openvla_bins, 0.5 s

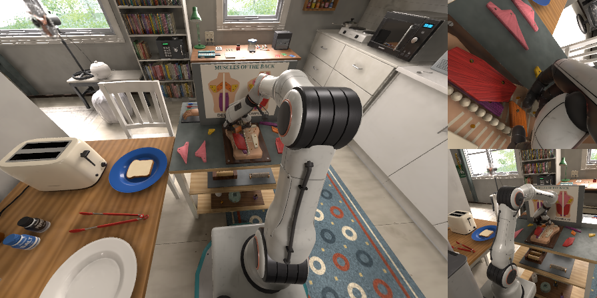R 82 -114 848, 17 41 89, -98 13 13, 20, tips 25 38 155, 25 95 156, 9 63 96, -14 59 85, -30 57 77. Base. Camera 1392, 0 -66 -75

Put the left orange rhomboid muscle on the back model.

128 128 128 128 128 128 48 127 126 128 127 131 128 128 128 128 128 128 128 128 128 128 128 128 128
